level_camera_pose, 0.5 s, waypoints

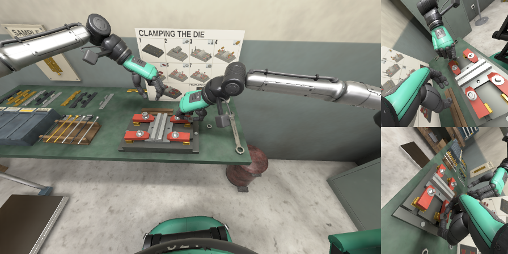R 6 346 329, 4 96 26, -99 0 13, 6, tips 18 32 106, 18 62 108, 6 44 68, -10 41 60, -21 41 54. L -145 293 401, 0 100 1, -100 0 3, 31, tips 15 -23 125, 24 -69 125, 7 -69 125, -10 -40 66, -21 -39 59. Base. Camera 426, 1 76 65, 100 -1 0
R501586332504596526401500513006t500500500i500500500m500500500r500500500l500500500 L464573350500600501400500503031t500500500i500500500m500500500r500500500l500500500 B500500500

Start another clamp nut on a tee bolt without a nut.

R488585322500597526400499503004t500501499i501497499 Lt500500499
